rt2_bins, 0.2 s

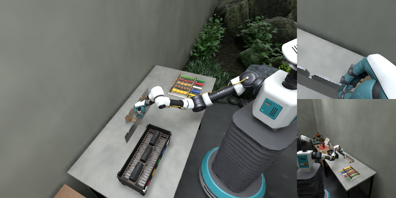R 635 -498 165, 29 18 -94, 52 -86 -1, 0, tips 15 39 124, 24 52 125, 6 52 125, -9 41 58, -19 37 57. Base. Camera 925 181 1030, -35 -63 -69, -84 53 -6

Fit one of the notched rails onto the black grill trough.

0 153 156 132 128 128 128 255 128 128 128 128 128 128 128 128 128 128 128 128 128 128 128 128 128 128
